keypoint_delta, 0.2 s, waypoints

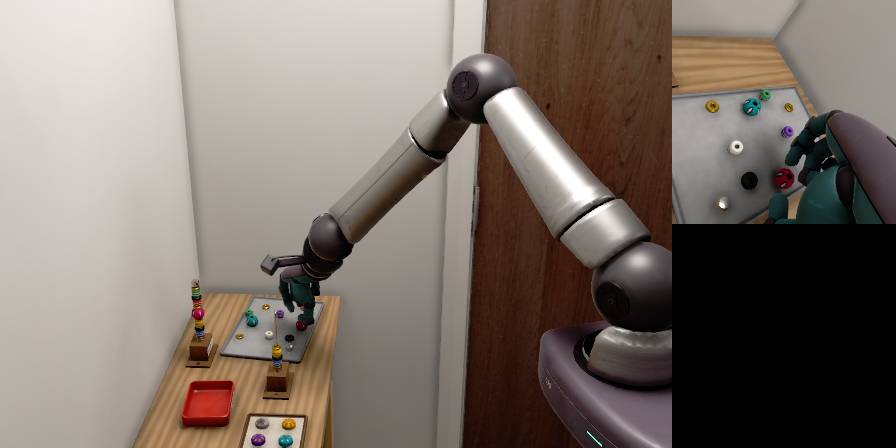R -83 783 1322, 0 100 0, -47 0 88, 16, tips 17 25 107, 18 69 107, 6 44 74, -10 41 66, -22 39 60. Base. Camera 829, -1 41 91, 100 2 0

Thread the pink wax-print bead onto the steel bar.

R505513529497501500504500503t500500500i500501500m500500500r500500500l500500500
